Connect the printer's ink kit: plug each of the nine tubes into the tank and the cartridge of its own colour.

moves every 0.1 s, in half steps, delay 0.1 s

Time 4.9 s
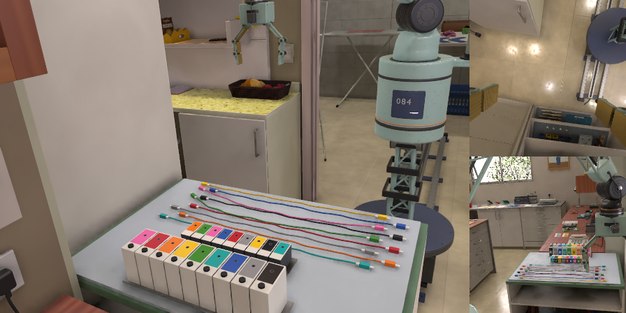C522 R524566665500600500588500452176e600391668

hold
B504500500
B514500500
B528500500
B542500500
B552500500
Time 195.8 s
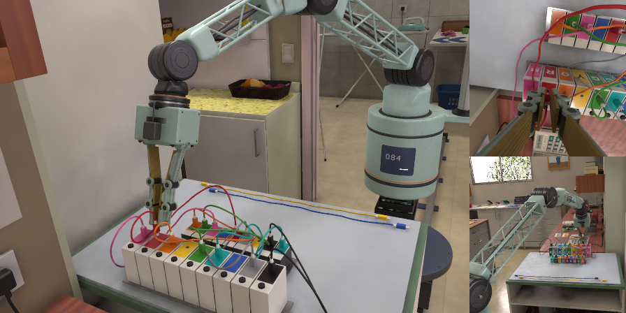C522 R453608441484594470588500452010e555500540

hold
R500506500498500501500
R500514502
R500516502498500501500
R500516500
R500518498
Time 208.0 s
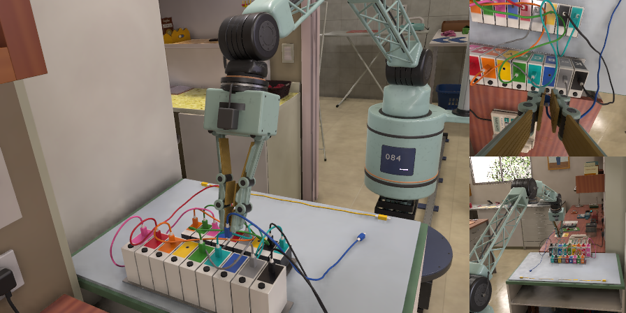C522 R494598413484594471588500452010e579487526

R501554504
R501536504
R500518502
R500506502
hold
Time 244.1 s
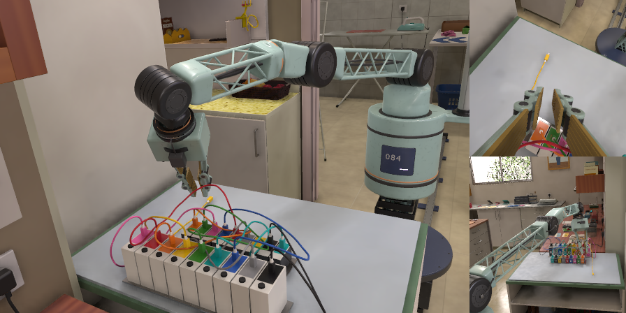C522 R471613482507587549599500486020e550545522

R500506515500502500500
R501514529502502499500
R501518544505506497500
R500526549509510498500
R502526560513514497500
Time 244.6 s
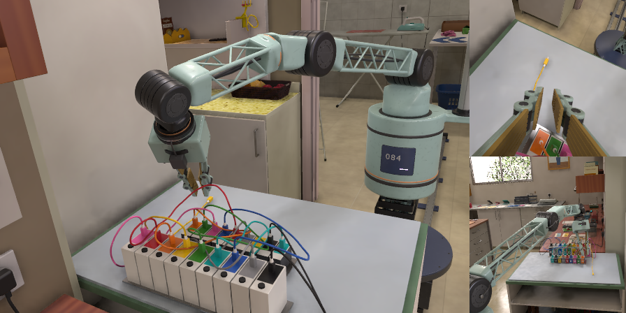C522 R471616488509586551599499483020e550538525

R502530565514514495500
R501536570516516494500
R502532573516516494500
R502534568516516496500
R502532568517514496500
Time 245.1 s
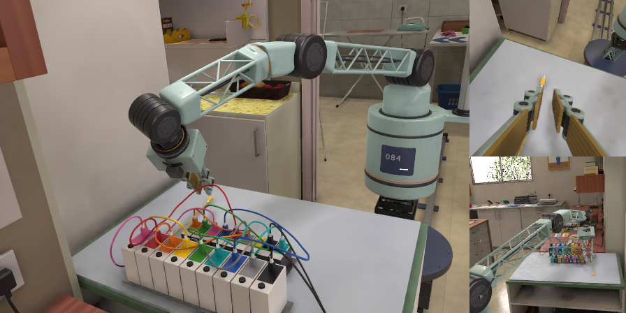C522 R471624505520578559596499470020e544541530

R502534560516514496500
R502536548514512495500
R502536532
R501540513505502497500
R501530502
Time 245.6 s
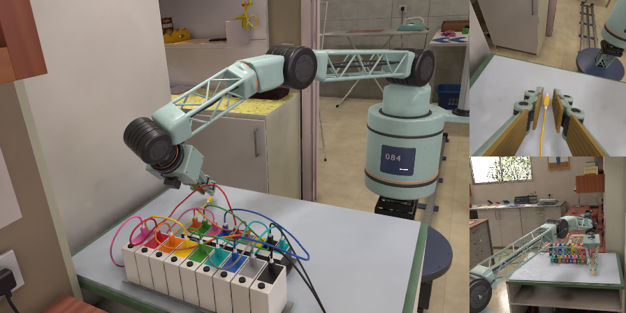C522 R471633519529570565592499460020e539549535

R500526500
R502512500
hold
hold
hold
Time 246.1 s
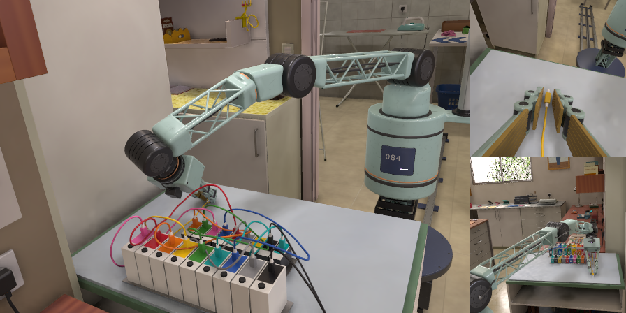C522 R472638519529569566592499460020e538554534

R500500500500500502480
hold
R500498500500500500500
hold
R500498500
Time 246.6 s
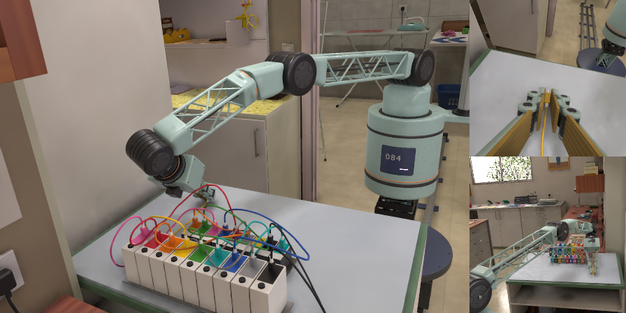C522 R472638519529570566592500460010e538553534

R500482500
R500464500
R500442500498500501500
R500430500493500502500
R501428496486502507500
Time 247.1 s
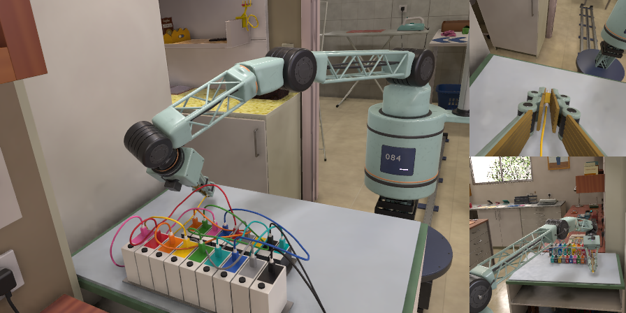C522 R472633519529570566592500460010e539548535

R501438494479502509500
R504442493477502511500
R508442485472502514500
R514440477469502515500
R521444466467502517500
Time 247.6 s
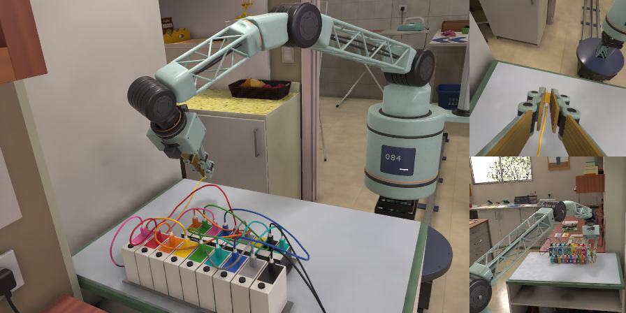C522 R472617518524579556591500459010e544517541

R528450453465502518500
R536458445463502517500
R540468438461502517500
R541476436461502517500
R543480434461502517500
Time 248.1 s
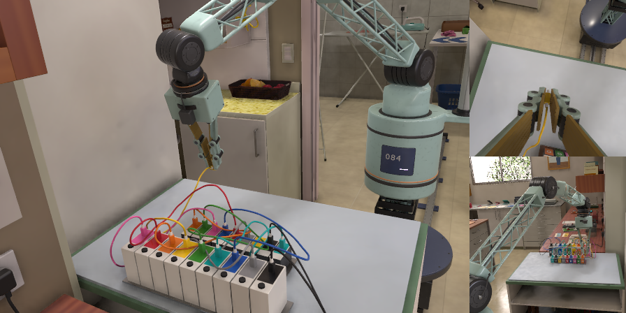C522 R481604506510596528591503458010e560482550

R543482436461502515500
R541482436461502515500
R541484434463502516500
R543484434463502517500
R543484434463502517500
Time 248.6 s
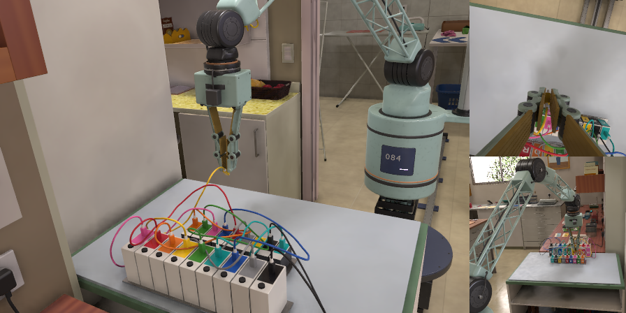C522 R492599489496600496589502455010e576460558

R543482436463502516500
R541484434463500516500
R541486434463500516500
R536490445468500515500
R527496457475500510500
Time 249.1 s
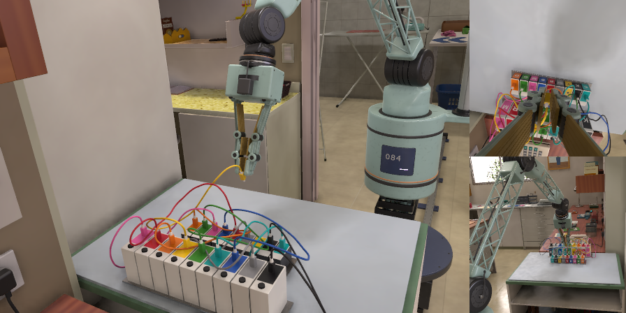C522 R503595471480592466588502453010e590447564

R520504468480500507500
R515506473484500504500
R514504477488500505500
R511506480491498504500
R510512486491498504500
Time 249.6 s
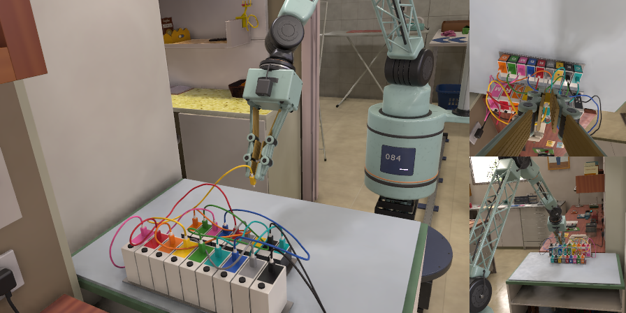C522 R509595464473584452588501452010e595445564

R505514489491500504500
R505514489493500502500
R506512491493500502500
R506512491493500502500
R507514489493500502500
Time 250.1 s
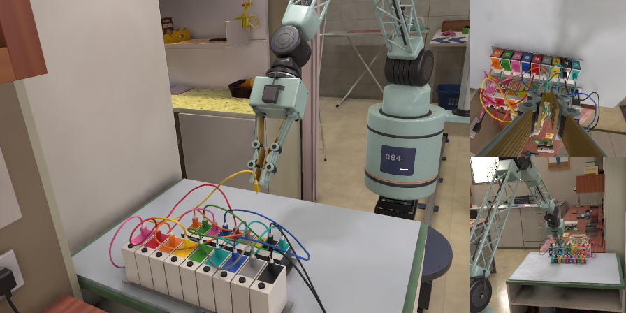C522 R511598460470579447588501452010e594446562

R507516489493500502500
R507516489493500504500
R507522489493500504500
R504546493493500504500
R501568494
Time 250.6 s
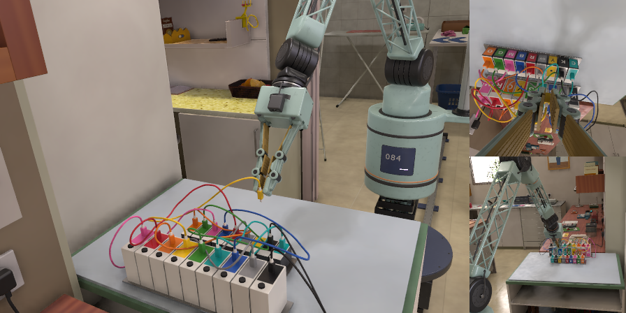C522 R513602458468575442588500452010e593448559

R499576498495500503500
R500568500
R500554502
R500544500
R498528493
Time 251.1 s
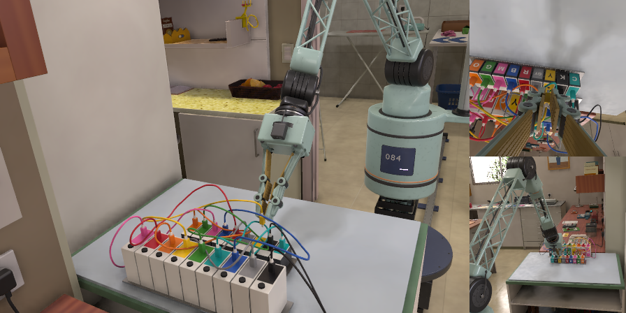C522 R513620457466572439588500452010e585458552

R490512481
R487502476
R486500474
R486500474500500500500
R485498476
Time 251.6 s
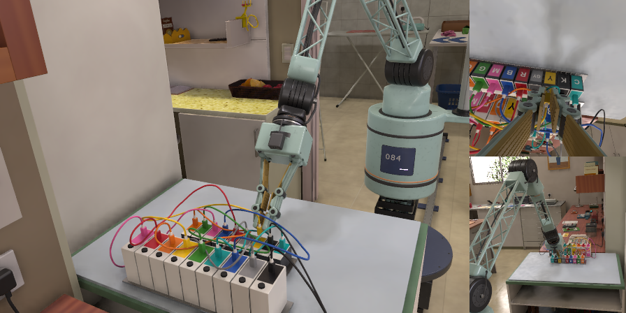C522 R511624452467573440588500452010e583462548

R491498485
R496498493
hold
hold
R503488503
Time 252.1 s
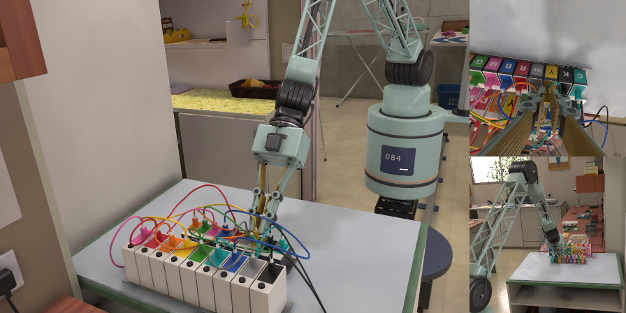C522 R509624449467573440588500452010e582464547

R504476507
R511468515
R513474524
R520484536
R524492545
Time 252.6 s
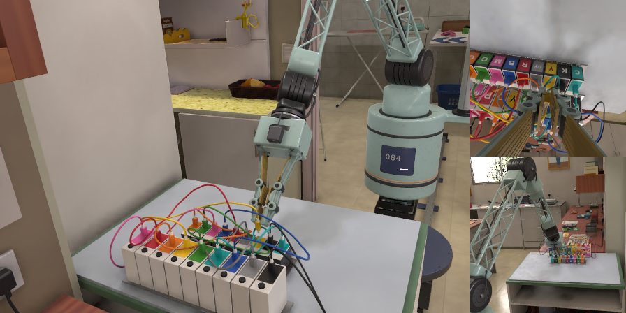C522 R511618452466572440588500452010e585459550

R526500546
R525512541
R519522530
R512528517
R504530507
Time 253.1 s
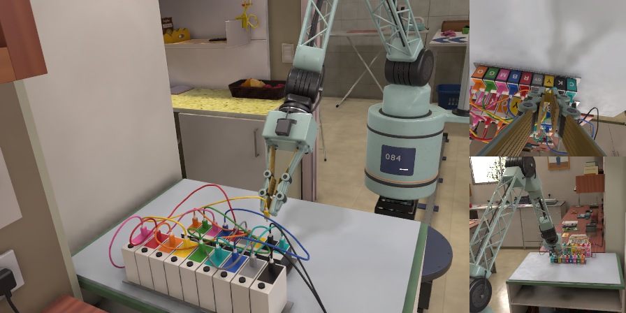C522 R516619462466572439587500452010e586455554

R501528502
R500518500
R500508500
hold
hold
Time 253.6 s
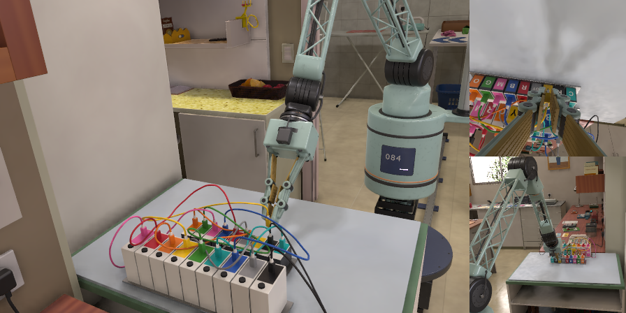C522 R517625464467572440588500452010e584459552

R496500491
R490500481
R486500474
R483496471
R484494471
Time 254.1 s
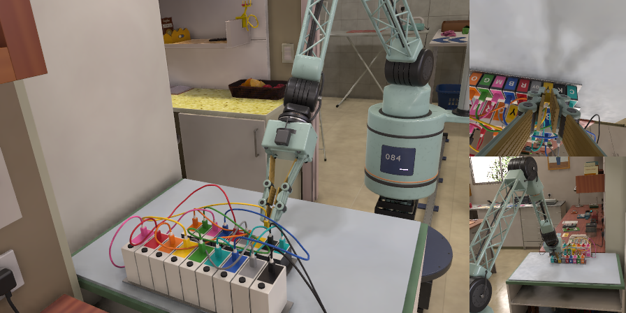C522 R515625460467573440588500452010e583460551

R484494471
R486498474
R484500473
R485500476
R485498478
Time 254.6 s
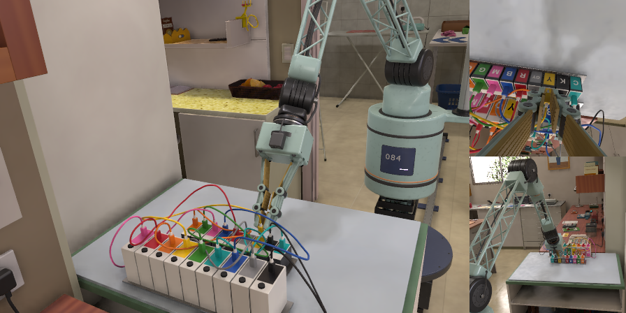C522 R511624453467573440588500452010e583462548

R488498483
R491500485
hold
hold
hold
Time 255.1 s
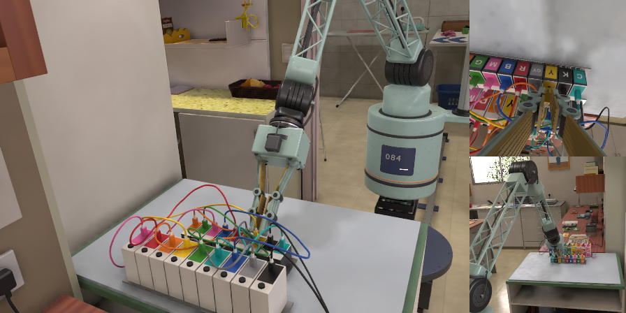C522 R509624449467573440588500452010e582464546

R505500505498500501500
R509502513495500503500
R507502512
R503504505
R500508500
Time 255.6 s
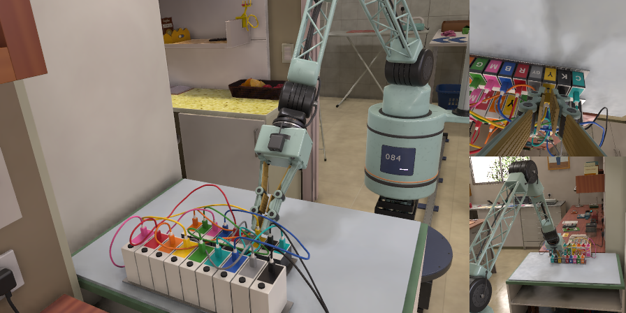C522 R510624451465571438587500452010e582464547

R499510498
R500516500
R500520500
R500520500
hold
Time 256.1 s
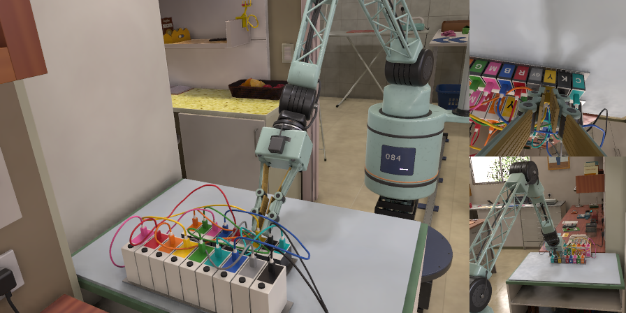C522 R510625451465570437588500452010e581465546

hold
R500516494509500496500
R498518493514500493500
R496520491514500493500
R494520492507500496500
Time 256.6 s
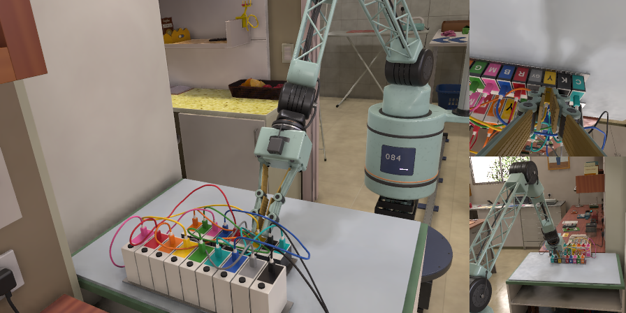C522 R510626450467574441588501452010e582465546

R496522493
hold
hold
R499510498502500500510
R500502498502500499506
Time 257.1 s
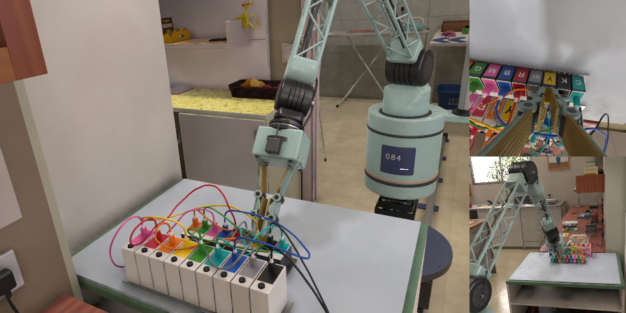C522 R510626450469576443588500452010e582464546

R502500499505500497500
R500500498507500496500
R500500498509500496500
R498498500507500496500
R498498500505500497500
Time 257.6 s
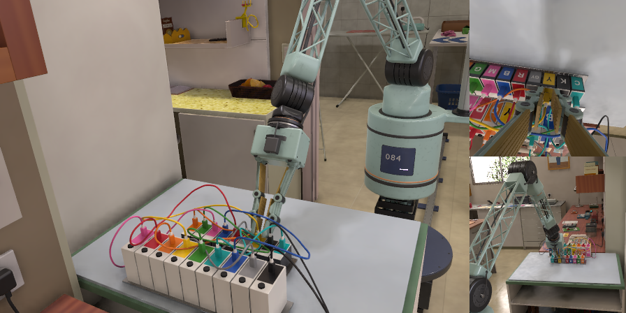C522 R510626450471579446588500452016e583464546

R498498500505500497500
R499496498505500497500
R497496497505500497500
R499498498505500497500
R501498496505500497500
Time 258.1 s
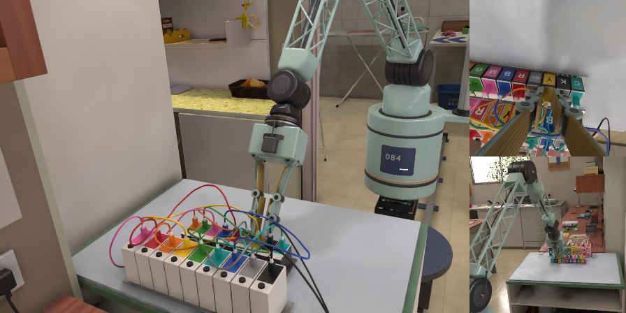C522 R510626450473583451588500452016e584464545

R499498498505500497500
R499498498507500498500
R500500500507500496500
R500498498510500494500
R498500500510500494500
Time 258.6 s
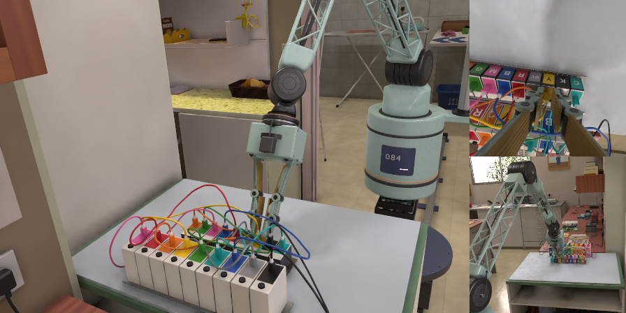C522 R510625449476587456588500452016e584464545

R500500500512500493500
R500498500517500490500
R498496500519502490500
R496498499514502495500
hold
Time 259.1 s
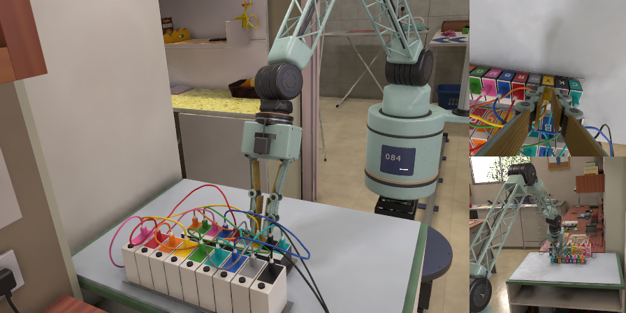C522 R510625449482592466588499452016e583467542

R500500500
R500500500500500500500
hold
hold
R502500500500500500484
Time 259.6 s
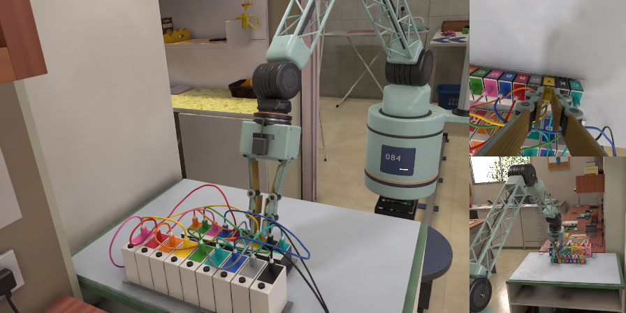C522 R509624450483594470587500452016e583468541

hold
R500500498
hold
hold
hold
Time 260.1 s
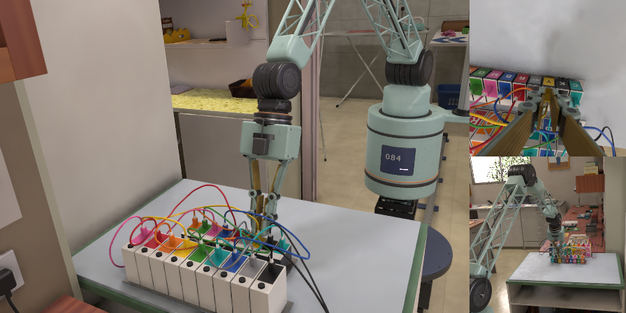C522 R510624450483594470587500451010e583468541

R500502500498500501500
R500502500493500502500
R500504500493500504500
R500508500
R499514498504500499500
R499522498
